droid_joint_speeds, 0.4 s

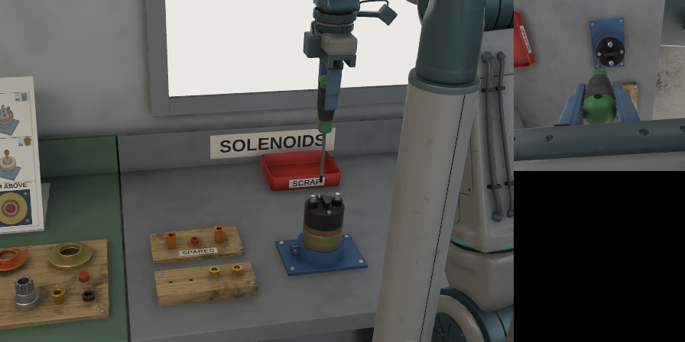R joints -23 13 -9 88 2 79 96, 513 127 307, 0 0 -100, -99 -13 0, 31. Torso joints 496. Base. Camera -546 326 730, 88 -7 -47, -6 -100 3

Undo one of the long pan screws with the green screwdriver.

[0.00, 0.01, 0.01, 0.10, 0.00, -0.11, -0.02, 0.80, 0.000, 0.000, 0.000, 0.000]
